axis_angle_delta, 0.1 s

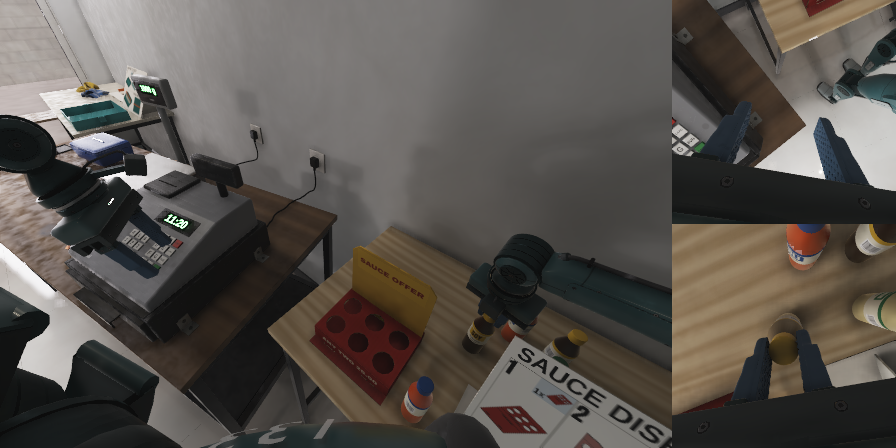R 511 -145 131, 22 -13 -97, -51 -86 0, 25. L 276 429 306, 20 -28 -94, -84 -54 -2, 61. Base. Camera 108 33 627, 71 30 -64, 39 -92 0

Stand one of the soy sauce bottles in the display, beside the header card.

right position: 0.0 0.0 2.8; gripper: 1.9
